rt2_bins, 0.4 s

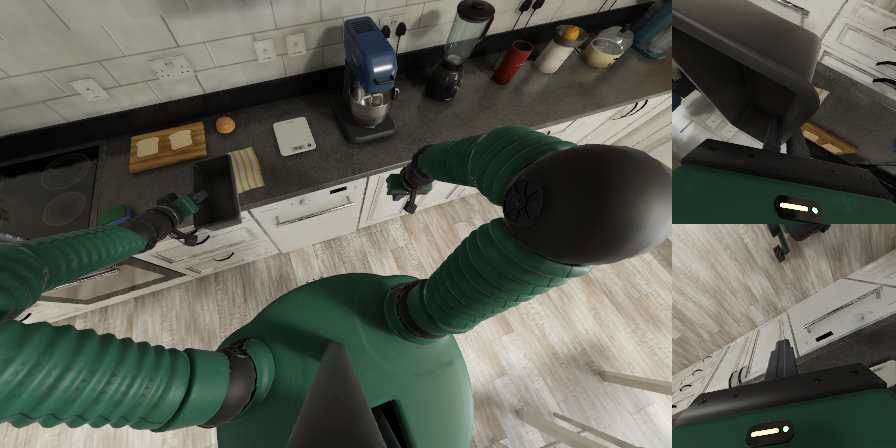R 387 -328 954, 25 -7 -97, 30 96 1, 0. L 572 265 978, 74 -23 -63, 1 95 -32, 10. Base. Camera 89 -26 1582, 39 -12 -91, -31 -95 0

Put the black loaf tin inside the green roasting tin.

0 128 129 128 128 128 128 255 128 129 128 128 128 128 255 140 169 130
